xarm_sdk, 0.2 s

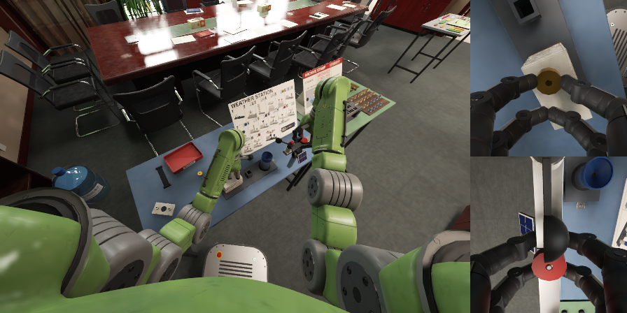R 575 -246 273, 0 0 -100, 78 63 0, 16, tips 19 -15 145, 18 17 145, -18 17 145, -18 -16 145. L 468 55 129, 0 0 -100, -97 -24 0, 20, tips 18 17 147, 18 -18 146, -18 -6 143, -18 6 143. Base. Camera 106 6 812, 56 6 -83, 10 -99 0
right.set_servo_cartesian([575.3, -246.0, 273.0, -180.0, -0.2, 129.1])
right.set_gripper_position(110)
right.move_thumb(18.9, -15.4, 145.4)
right.move_index(18.4, 17.0, 145.2)
right.move_middle(-18.4, 16.6, 145.1)
right.move_ring(-18.4, -15.9, 145.2)
left.set_servo_cartesian([467.6, 55.4, 128.9, -179.7, 0.1, -76.2])
left.set_gripper_position(132)
left.move_thumb(18.5, 17.4, 146.8)
left.move_index(18.4, -18.1, 146.4)
left.move_middle(-18.4, -5.6, 142.7)
left.move_ring(-18.4, 5.6, 142.5)
base.move(0.0, 0.0, 0.0)

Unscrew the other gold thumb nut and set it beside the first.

right.set_servo_cartesian([574.9, -246.0, 274.5, -180.0, -0.1, 129.1])
right.set_gripper_position(12)
right.move_thumb(18.9, 22.5, 120.5)
right.move_index(17.9, -36.1, 97.7)
right.move_middle(-19.4, -35.3, 102.1)
right.move_ring(-18.9, 35.1, 103.2)
left.set_servo_cartesian([476.4, 71.9, 139.5, -179.8, 0.1, -82.6])
left.set_gripper_position(34)
left.move_thumb(18.6, 0.5, 139.8)
left.move_index(18.4, 4.9, 136.6)
left.move_middle(-18.4, 5.0, 137.2)
left.move_ring(-18.4, -4.9, 137.0)
base.move(0.1, 0.0, 0.0)
